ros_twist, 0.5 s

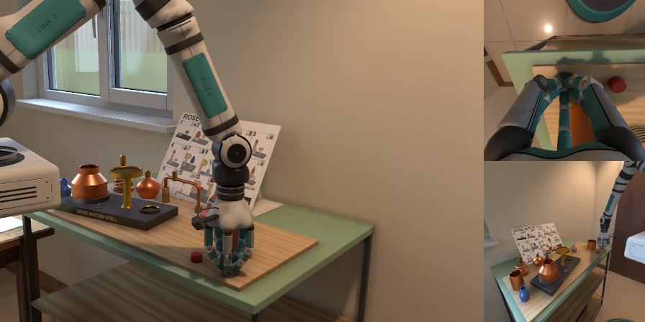R 494 -169 38, 0 0 -100, 67 74 0, 13, tips 0 -13 147, 13 -4 147, 8 12 147, -9 12 147, -14 -4 147. Base. Camera -105 -936 492, 62 75 -23, 78 -63 3

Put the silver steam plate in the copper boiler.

twist: {linear: {x: -0.001, y: 0.000, z: -0.004}, angular: {x: 0.00, y: 0.00, z: 0.00}}
gripper: {position: 0.000}
thumb: {thumb_x: 0.000, thumb_y: 0.018, thumb_z: -0.008}
index: {index_x: -0.024, index_y: 0.008, index_z: -0.015}
middle: {middle_x: -0.015, middle_y: -0.021, middle_z: -0.014}
ring: {ring_x: 0.015, ring_y: -0.021, ring_z: -0.013}
little: {little_x: 0.024, little_y: 0.008, little_z: -0.014}
cmd_vel: {linear: {x: 0.000, y: 0.000}, angular: {z: 0.000}}
